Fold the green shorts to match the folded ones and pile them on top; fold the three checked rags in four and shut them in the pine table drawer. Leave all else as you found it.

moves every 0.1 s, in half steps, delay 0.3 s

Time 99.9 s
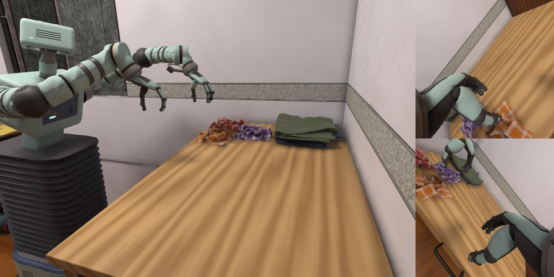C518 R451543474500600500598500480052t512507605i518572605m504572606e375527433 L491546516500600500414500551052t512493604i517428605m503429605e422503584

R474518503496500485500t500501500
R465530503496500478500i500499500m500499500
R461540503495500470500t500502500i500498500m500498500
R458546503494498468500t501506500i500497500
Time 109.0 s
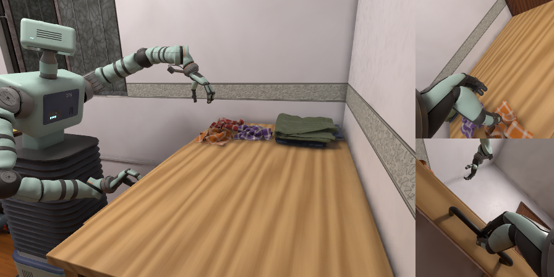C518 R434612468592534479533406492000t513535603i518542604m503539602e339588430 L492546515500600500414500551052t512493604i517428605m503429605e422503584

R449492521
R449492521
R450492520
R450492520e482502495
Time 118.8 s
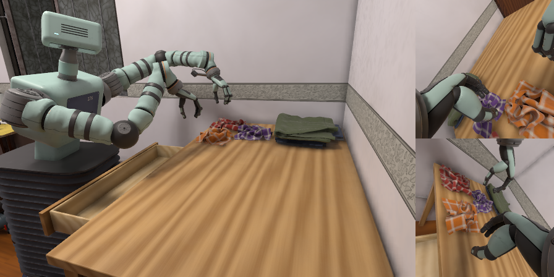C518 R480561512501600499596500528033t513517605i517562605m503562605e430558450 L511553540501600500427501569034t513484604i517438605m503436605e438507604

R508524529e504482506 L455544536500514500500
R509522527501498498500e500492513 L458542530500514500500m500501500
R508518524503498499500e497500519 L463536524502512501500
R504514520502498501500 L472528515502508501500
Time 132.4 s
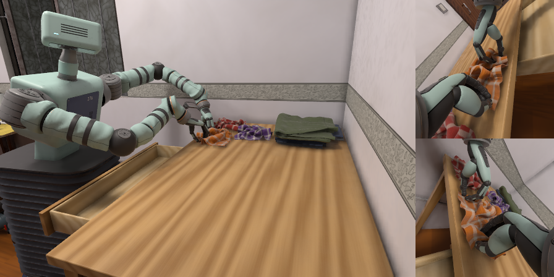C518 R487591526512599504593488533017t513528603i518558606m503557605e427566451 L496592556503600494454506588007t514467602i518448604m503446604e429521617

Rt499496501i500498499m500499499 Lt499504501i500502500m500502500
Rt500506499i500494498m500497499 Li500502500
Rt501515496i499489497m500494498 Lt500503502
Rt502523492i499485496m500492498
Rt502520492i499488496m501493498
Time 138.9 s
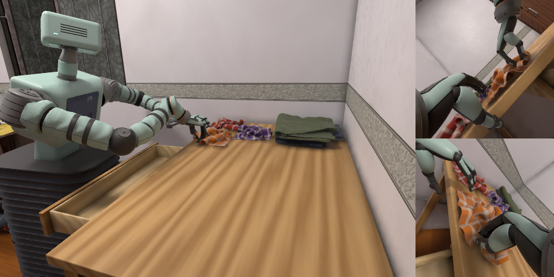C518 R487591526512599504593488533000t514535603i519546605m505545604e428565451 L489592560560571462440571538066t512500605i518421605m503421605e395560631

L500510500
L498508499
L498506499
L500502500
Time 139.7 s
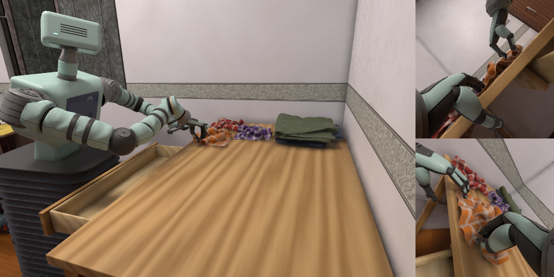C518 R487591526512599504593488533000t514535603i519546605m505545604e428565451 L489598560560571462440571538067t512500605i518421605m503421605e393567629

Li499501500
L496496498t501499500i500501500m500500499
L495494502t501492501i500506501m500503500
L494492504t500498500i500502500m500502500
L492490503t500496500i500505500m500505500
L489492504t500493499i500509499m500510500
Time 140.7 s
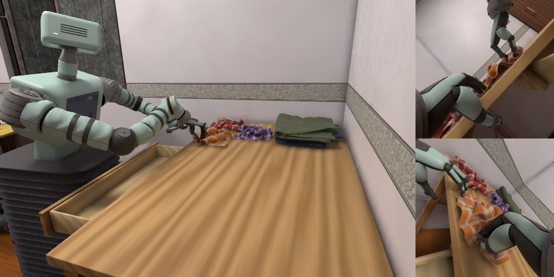C518 R487591526512599504593488533000t514535603i519546605m505545604e428565451 L488597561560571462440571538056t513495605i518427605m503426605e391566630

L492490503t500497500i500505500m500511500
L495492502t500491500i500509500m500512500
L496492500t500491500i500505500m500505500
L496490500t500489500i500506500m500505500
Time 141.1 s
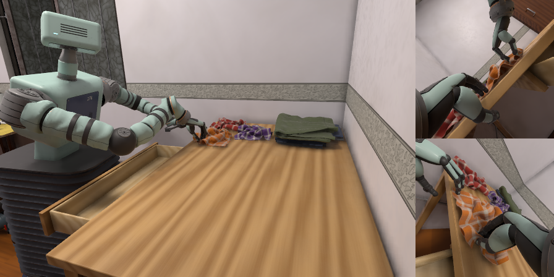C518 R487591526512599504593488533000t514535603i519546605m505545604e428565451 L486596562560571462440571538042t513488605i518434605m503432605e390564631

L498492499t500496500i500505500m500505500
L501490498t500496500i500505500m500505500
L502488496t500496500i500505500m500505500
L502490496i500505500m500505500
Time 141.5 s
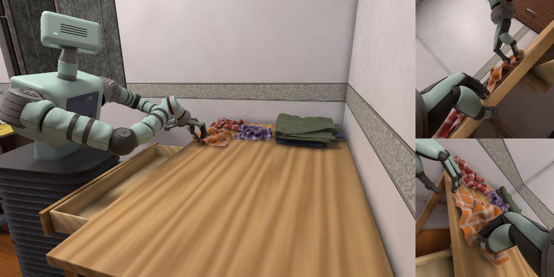C518 R487591526512599504593488533000t514535603i519546605m505545604e428565451 L485595562560571462440571538024t513478605i518442605m503441605e389563631

Lt500495500i500505500m500505500
L498496499t500495500i500505500m500506500
Lt500495500i500506500m500506500
Lt500495500i500506500m500506500
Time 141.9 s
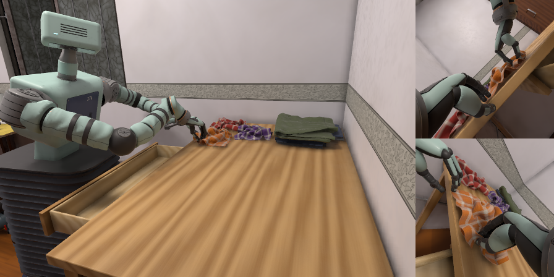C518 R487591526512599504593488533000t514535603i519546605m505545604e428565451 L486593562560571462440571538013t513473605i518447605m503448605e390561632

Lt500495500i500506500m500506500
Lt500495500i500506499m500507499
Lt499494499i500507498m500504498
Rm499490495 Lt500494499m500503498
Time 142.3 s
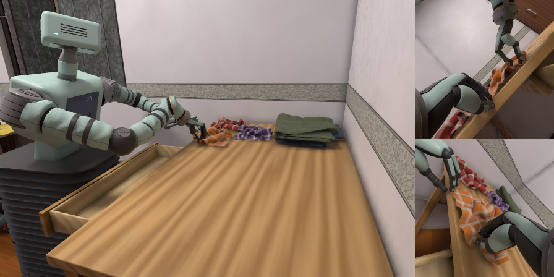C518 R487591526512599504593487533000t514535603i519546605m505545604e428565451 L486593562560571462440571538003t513469605i518453606m503453606e390561632

Lt500492497i499505498m501506497
Lt502483493i498511495m501510496
Lt504474486i497518491m501514493
Rt503528485 Lt505470482i498522488m501515492
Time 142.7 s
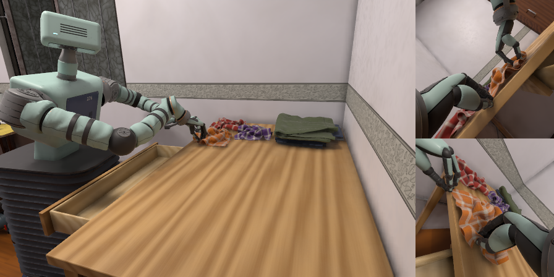C518 R487591526512599504593487533000t514535603i519546605m504545604e428565451 L486593562560571462440571538000t512465605i518457606m503454607e390561632

L497500501t506474484i498520489
L496498500t505486493i499510495m499509495
Ri497479490 L495496502t503501500i500498500m500502498
L494492504t503515502i501487502m500493499
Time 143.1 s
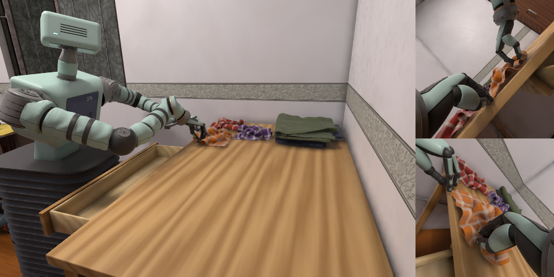C518 R487591526512599504593487534000t514534603i519546605m502544604e428565451 L486592562560571462441571538000t510458602i518461604m505456606e390561632

L492490503t504509502i501492501m500498499
Rt503529484 L493492501t503514502i501489501m500494499
Ri497479489 Lt502506502i500496501m501498500
L501498498t500509500i500492500m501493500
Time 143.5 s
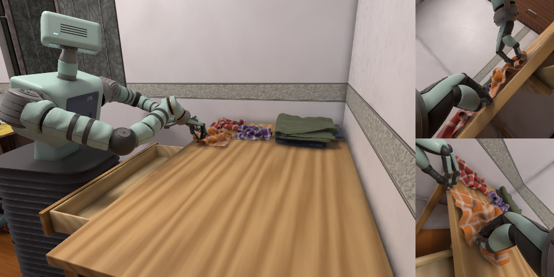C518 R487591526512599504593487534000t514534603i519546605m502544604e428565451 L485592563560571462440571538000t509459602i517461604m503455606e389560632

L504500497t500504500i500496500m501497500
L507500495t500508500i500492500m500492500
L508502493t500502500i500498500m500498500
L508504493t500507500i500493500m500493500
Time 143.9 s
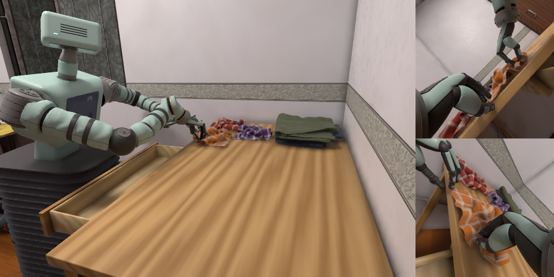C518 R487591526512599504593487534000t514534604i518545606m502544604e428565451 L485591563560571462440571538010t512472605i518450605m503449605e389559633

L508504493t500503500i500498500m500498500
L507506495t500508500i500492500m500492500
L507508495t500502500i500498500m500498500
L504510496t500507500i500493500m500493500
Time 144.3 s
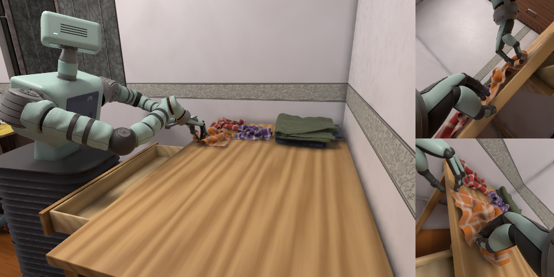C518 R487591526512599504593487534000t514534604i518545606m502544604e428565451 L487593562560571462440571538021t512478604i518444605m504444605e391560632

L504510496t500511500i500490500m500490500
L502510496t500513500i500487500m500487500
L498510499i500491500m500491500
L497508501
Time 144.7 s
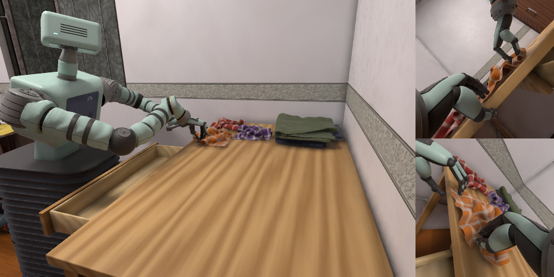C518 R487591526512599504593487534000t514534604i518545605m502544604e428565451 L488595561560571462440571538032t512483604i518438605m504438605e393563631

L498504499
L498504499
hold
hold
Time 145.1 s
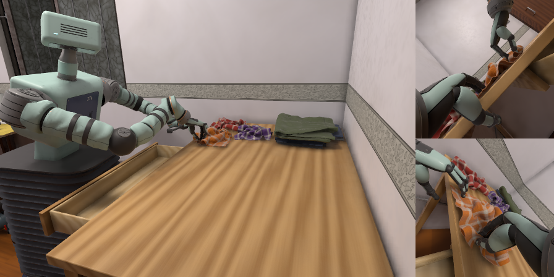C518 R487591526512599504593487534000t514534604i518545606m502544604e428565451 L489598561560571462440571538057t512495604i518426605m504426605e392566629

L497502501
L495500502
L492500503m500503500
L492500503i500503500
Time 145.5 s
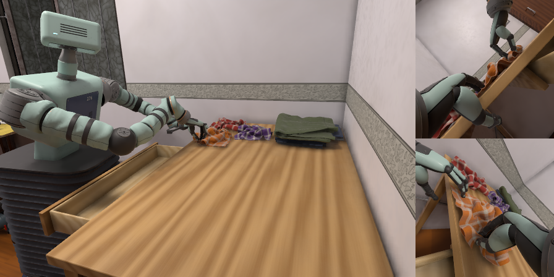C518 R487591526512599504593487533000t514534604i518545606m502544604e428565451 L489598561560570462441571538059t512496604i518424605m504424605e392567629

L490500502m500504500
L490500502i500504500
L489500504m500505500
L489500504
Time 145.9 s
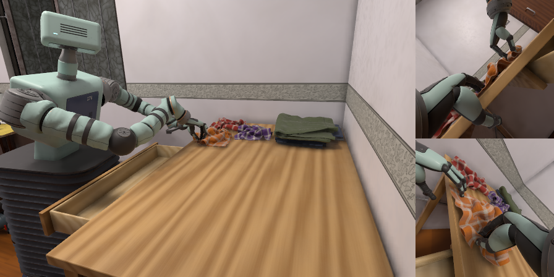C518 R487591526512599504593487534000t514534604i518545606m502544604e428565451 L488598561560571462440571538060t512496604i518423605m504423605e390567629

L492500503i500504501m500506500
L492500503i500505501
L489500504
L489500504m499506500
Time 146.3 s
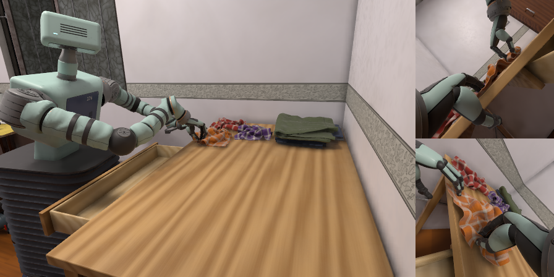C518 R487591526512599504593487534000t514534604i518545606m502544604e428565451 L486598562560571462440571538060t512496604i518424605m504423605e388567630

L489502504i499505500
L492502503
Lm500506499
L496502500i500505500
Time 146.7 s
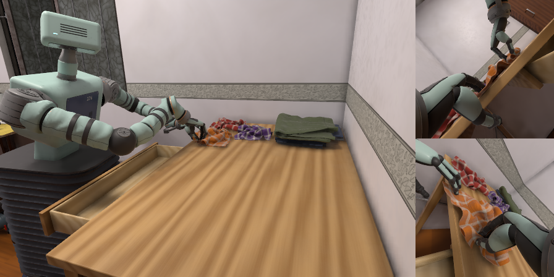C518 R487591526512599504593487534000t514534604i518545606m502544604e428565451 L484598563560570462441571538059t512496604i518425606m503424605e386568630

Lm501506499
L498502499
hold
L498502499
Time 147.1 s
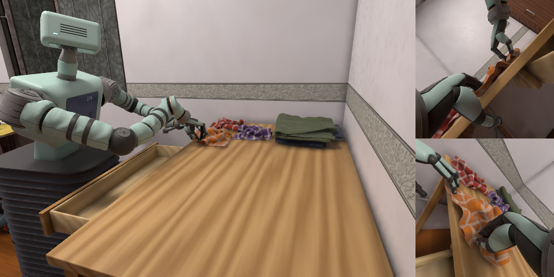C518 R487591526512599504593487534000t514534604i518545606m502544604e428565451 L483598563560570462441571538059t512496604i517425605m503425605e385568630

Lm501505500
hold
Lt501498500i500503500m501504501
L497496501t501494500i500504500m500503500
L496490503t500499500i501500500m500500501
L497486501t500495500i500499500e500492504
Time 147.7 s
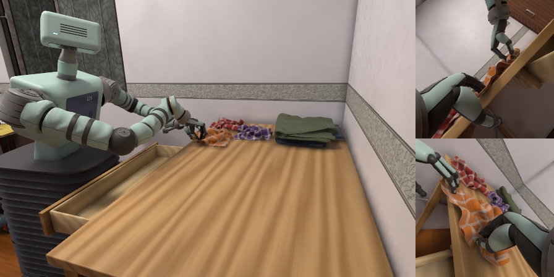C518 R487591526512599504593487534000t514534604i518545606m502544604e428565451 L483598563560570462441571538058t512496604i517426605m504426605e385568630

L496484500t500498500i500501500m500501500e501492503
L494484499t501488499i500509500m500505499
L495486497t500497500i500504500m500504500
L499490497t500494500i500507500m500508500
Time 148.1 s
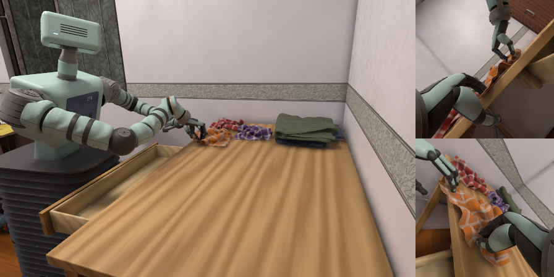C518 R487591526512599504593487534000t514534604i518545605m502544604e428565451 L483597564560571462440571538054t513493604i518426605m504426606e384566631

L502492496t499492500i500509500m500511500
L503492495t500490500i500512500m500512500
L505492494t500497500i500505500m500505500
L505490494t500497500i500506500m500505500
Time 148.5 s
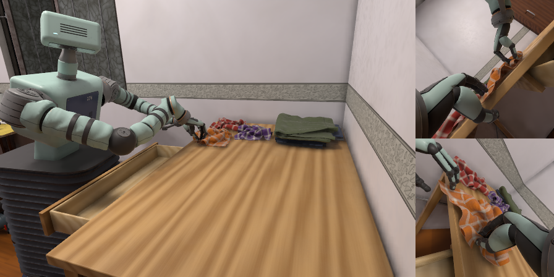C518 R487591526512599504593487534000t514534604i518545606m502544604e427565451 L482594564560571462440571538042t513486604i518432605m504431605e385563632

L505488494t500498500i500506500m500505500
L504490496t500497500
Lt500496500i500506500m500505500
Lt500496500i500506500m500505500
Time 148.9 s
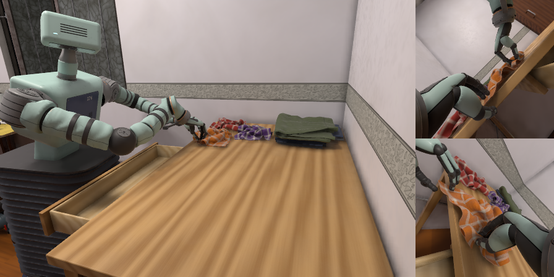C518 R487591526512599504593487534000t514534604i518545605m502544604e427565451 L484593563560571462440571538026t513480604i518441605m504441605e387562632

Lt500496500i500506500m500505500
Lt500496500i500506500m500505500
Lt500496500i500506500m500505500
Lt500496500i500506499m500505500
